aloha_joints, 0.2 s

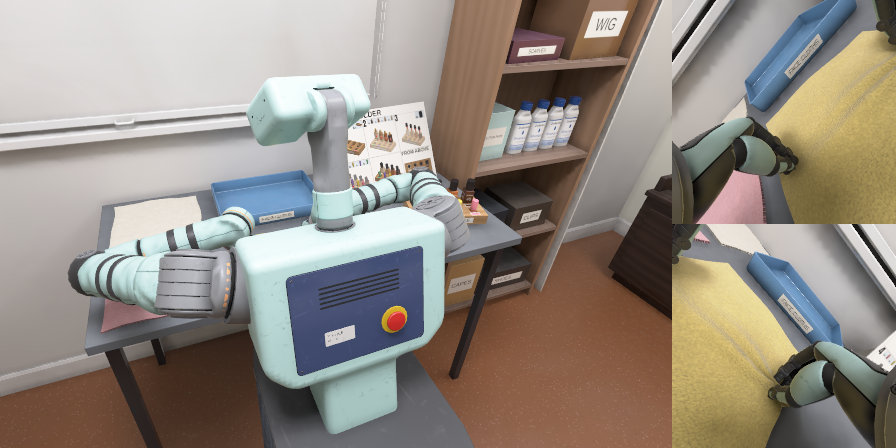R joints 83 49 -74 135 79 -121 142, 446 -75 16, 0 0 -100, 100 1 0, 3, tips 13 31 105, 18 47 105, 4 46 106. L joints 67 54 -57 139 76 -123 129, 451 121 17, 0 0 -100, -100 0 0, 0, tips 11 -38 104, 18 -39 104, 2 -38 105. Torso joints 120. Base. Camera -394 222 707, 75 -34 -56, -38 -92 4
[1.163, 0.949, -1.002, 2.418, 1.334, -2.154, 2.256, 0.00, 0.011, -0.038, 0.104, 0.018, -0.039, 0.104, 0.002, -0.038, 0.105, 1.444, 0.859, -1.285, 2.361, 1.377, -2.115, 2.471, 0.04, 0.013, 0.031, 0.105, 0.018, 0.047, 0.105, 0.004, 0.046, 0.106, 0.120, 0.000, 0.000, 0.000]

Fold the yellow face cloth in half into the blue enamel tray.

[1.171, 0.949, -1.002, 2.424, 1.349, -2.165, 2.269, 0.00, 0.013, -0.035, 0.104, 0.018, -0.047, 0.105, 0.003, -0.049, 0.106, 1.441, 0.859, -1.286, 2.360, 1.372, -2.114, 2.469, 0.00, 0.015, 0.054, 0.095, 0.017, 0.036, 0.100, 0.004, 0.037, 0.102, 0.120, 0.000, 0.000, 0.000]
